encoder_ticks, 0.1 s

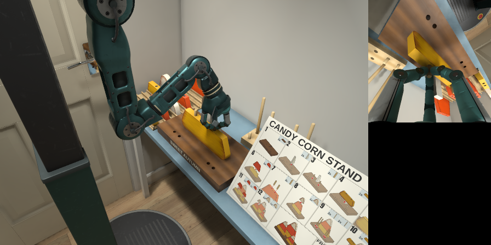R joints 3 -6 130 -26 -98 -121, 373 -37 162, 14 17 -98, -39 91 10, 5, tips 0 -12 151, 9 5 151, -9 5 150. Torso joints 747. Base. Camera -94 -629 780, 39 67 -63, 86 -51 -2
2082,1975,3528,1750,936,666,5,0,-12,151,9,5,151,-9,5,150,747,0,0,2048

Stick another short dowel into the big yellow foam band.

2081,1969,3516,1751,953,675,25,1,15,133,-20,-17,124,18,-12,128,747,0,0,2048
